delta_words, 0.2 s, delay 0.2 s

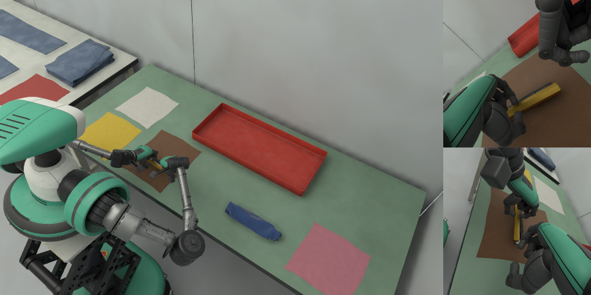R -202 1198 868, 1 100 0, -53 0 85, 15, tips 17 26 106, 17 68 108, 6 44 74, -10 40 66, -21 39 59. L -294 1245 979, 18 97 18, -56 25 -79, 5, tips 17 -32 107, 18 -59 108, 6 -45 62, -10 -43 55, -22 -42 51. Base. Camera 1274, 2 76 65, 100 -3 0

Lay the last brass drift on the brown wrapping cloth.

R right 0 open 1t500500500i500499500m500500500r500500500l500500500 L down 9 near 1 tipnear 1 ccw 1 tipright 2 close 5t499494496i502510493m500500500r500500500l500500500 B500500500
